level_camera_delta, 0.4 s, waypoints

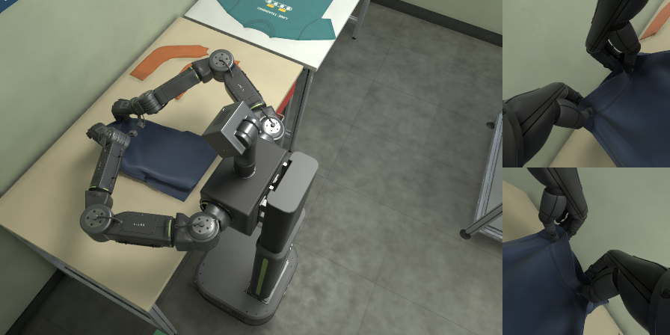R -457 1209 937, -30 94 16, -94 -32 12, 0, tips 13 30 104, 19 43 106, 1 43 106, -11 39 103, -23 39 92. L -506 1208 843, -29 94 15, 64 31 -70, 0, tips 19 -47 99, 16 -67 108, 5 -46 106, -11 -59 102, -23 -61 92. Base. Camera 2158, 4 86 52, 100 -5 0

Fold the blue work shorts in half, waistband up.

R508492496502500504499t504533482i496477488m503490494r501499499l500501500 L508491496502500504500t498486490i500502500m499511494r500499500l500500500 B500500500
